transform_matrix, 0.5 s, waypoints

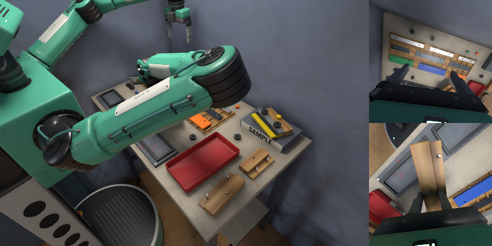R 415 -151 96, 0 0 -100, 58 81 0, 39. L 693 -2 273, 0 0 -100, 0 -100 0, 110. Base. Camera 44 -723 652, 47 55 -68, 70 -71 -9
right matrix: -0.814 0.580 0.003 0.415 0.580 0.814 -0.002 -0.151 -0.003 0.000 -1.000 0.096; gripper: 0.039
left matrix: 1.000 0.001 -0.003 0.693 0.001 -1.000 0.002 -0.002 -0.003 -0.002 -1.000 0.273; gripper: 0.110
base: 0.000 0.000 0.000

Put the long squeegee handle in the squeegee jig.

right matrix: -0.899 -0.438 0.003 0.379 -0.438 0.899 0.000 -0.153 -0.003 -0.002 -1.000 0.096; gripper: 0.030
left matrix: 1.000 0.001 -0.002 0.694 0.001 -1.000 0.001 -0.002 -0.002 -0.001 -1.000 0.273
